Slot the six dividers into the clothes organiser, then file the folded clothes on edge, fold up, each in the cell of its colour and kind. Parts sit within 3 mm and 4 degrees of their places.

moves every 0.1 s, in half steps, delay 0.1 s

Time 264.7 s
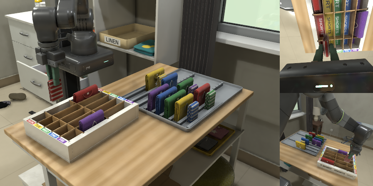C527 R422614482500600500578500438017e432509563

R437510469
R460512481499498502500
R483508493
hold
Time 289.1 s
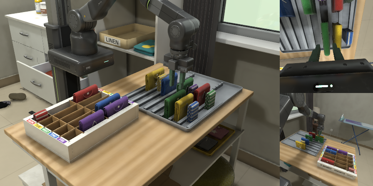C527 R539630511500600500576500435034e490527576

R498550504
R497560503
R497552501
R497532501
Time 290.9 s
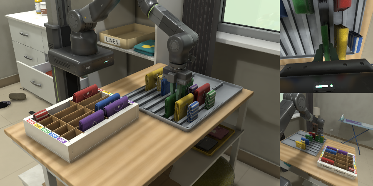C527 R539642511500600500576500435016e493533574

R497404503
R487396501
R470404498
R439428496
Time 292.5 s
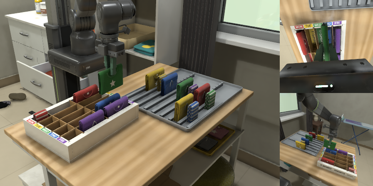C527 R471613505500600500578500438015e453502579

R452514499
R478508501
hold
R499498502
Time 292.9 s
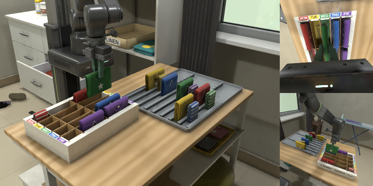C527 R462616505500600500578500438015e448501577

hold
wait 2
R502498505
hold
hold
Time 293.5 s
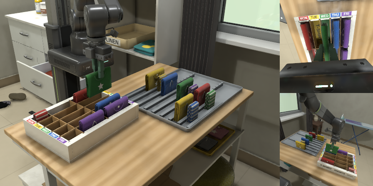C527 R462616505500600500578500438015e448501577

hold
R499516502
R499538502
R501564503
R501578503
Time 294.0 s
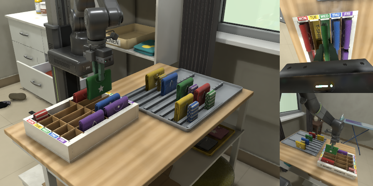C527 R462620505500600500578500438015e449503575

R498582504
R498576504
R499556502
R499534502498500499519
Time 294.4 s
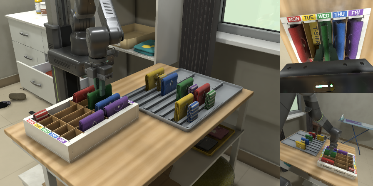C527 R462638505500600501578500438015e453511567

R499514502
hold
hold
hold
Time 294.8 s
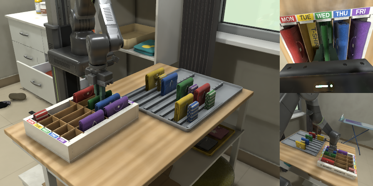C527 R462642505500600500578500438015e454513564

hold
hold
hold
hold
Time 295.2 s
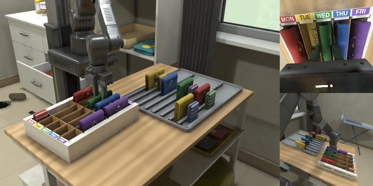C527 R462642505500600500578500438034e454513564

hold
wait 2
R500478504
R506456502
R530442502
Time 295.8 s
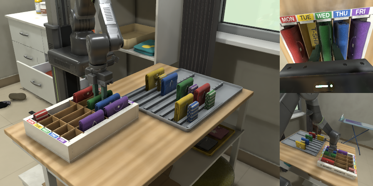C527 R462641505500600500578500438034e453512565

R560440502
R589454501
R604474501500502500500
R608490501
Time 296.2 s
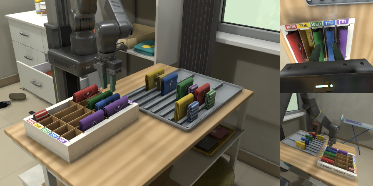C527 R474629505500600500578500438034e457508572

R609494499500502500500
R611496500
R610498502500502500500
R608498501
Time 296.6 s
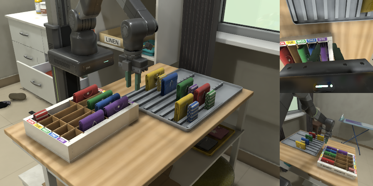C527 R498628504499600500577500437034e469513573

R609498499499502497500
R611500500499502497500
R610500502
R607500500500502500500
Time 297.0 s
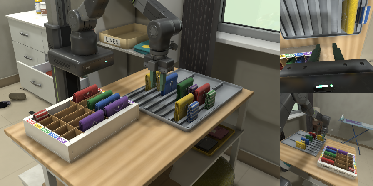C527 R523628504500600500576500435034e481522573

R600502499
R581504500
R554504501
R525502502
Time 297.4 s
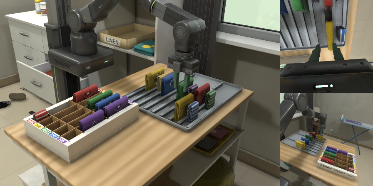C527 R544629504499600500576501435034e493534573

R506500501
hold
hold
hold
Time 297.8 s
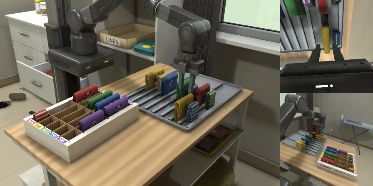C527 R548629504500600500576500435034e494537573

hold
R497498501
R496498498
hold
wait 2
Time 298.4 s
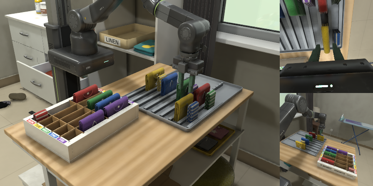C527 R547629504500600500576500435034e494537572

R490498493
R480498485
R475498483
R478498484
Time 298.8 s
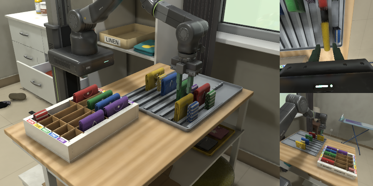C527 R545629502500600500576500435034e493537571

R487498490
hold
hold
hold
hold
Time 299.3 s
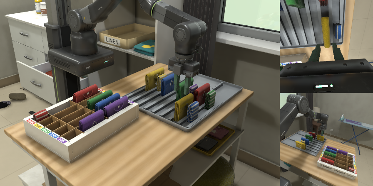C527 R543629500500600500576500435034e492536570

R491498492
R482498481
R478498475
R480498476
R487498486
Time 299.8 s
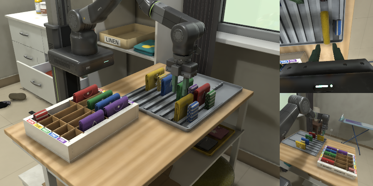C527 R540629496500600500576500435034e491537568

hold
hold
hold
hold
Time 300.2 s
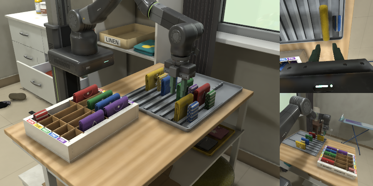C527 R538629494500600500576500435034e490538567

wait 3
R486498496500502500500
R472498490500506500500
R464498487500508500500
R469498487500508500500
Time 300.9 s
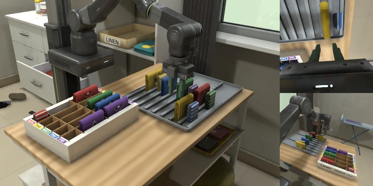C527 R536629493500600500574500433034e489537566

R482500492
hold
hold
hold
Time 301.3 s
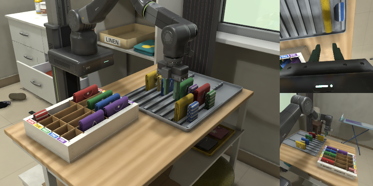C527 R531629491500600500572500431034e487536565

R513498514500498500500
R530498530
R551498548498496499500
R563498555498494499500
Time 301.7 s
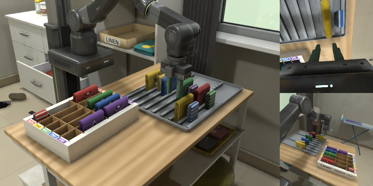C527 R536629495500600500573500431034e488536566

R557496550500494500500
R539498536
R518498519501498498500
R505498509
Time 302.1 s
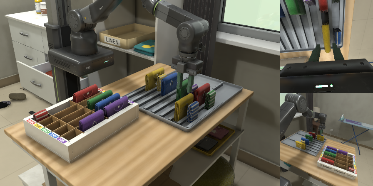C527 R547629504500600500575500434034e494536572

hold
hold
R498516499
R499534497
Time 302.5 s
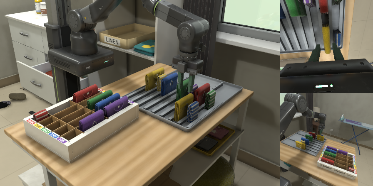C527 R547629505500600500575500434034e494535573

R501552498
R500560500
R499550502
R497532501
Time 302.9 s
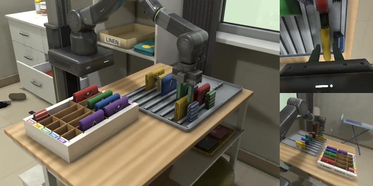C527 R547641504500600500575500434034e496541571

R497514501
hold
R499498502
R499498502500500500478
hold
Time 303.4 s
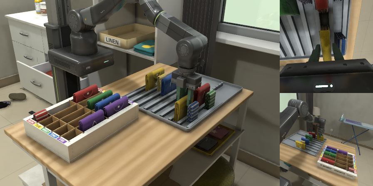C527 R547644504500600500575500434034e497543570

hold
hold
hold
hold
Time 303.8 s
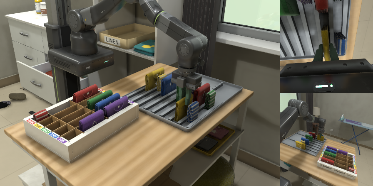C527 R547644504500600500575500434016e497543570

hold
R499478502500500500495
R499454502
R499424502
R496404500
